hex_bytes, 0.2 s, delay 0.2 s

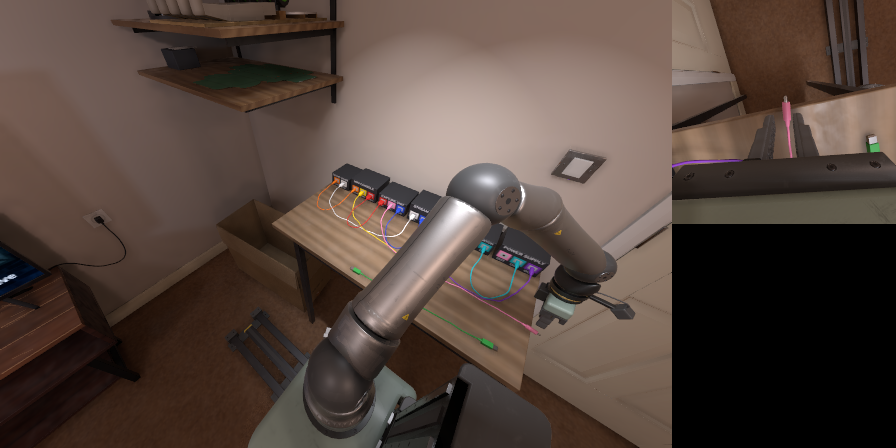R 571 620 257, 12 98 -12, -72 0 -69, 21. Base. Camera 684, 0 70 71, 100 0 0

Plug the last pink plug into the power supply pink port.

8057FF800800800800D04800800800
